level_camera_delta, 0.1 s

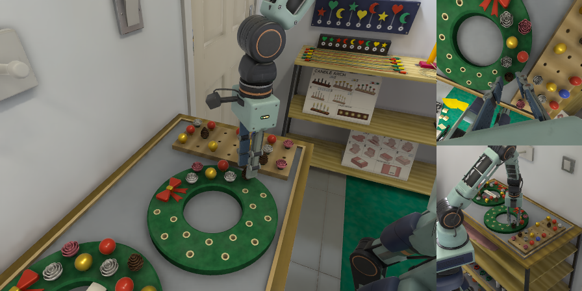R 73 394 464, 0 100 0, -34 0 94, 35. Base. Camera 471, 1 59 81, 100 -1 0

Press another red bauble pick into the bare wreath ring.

R501478524500511500500 B500500500
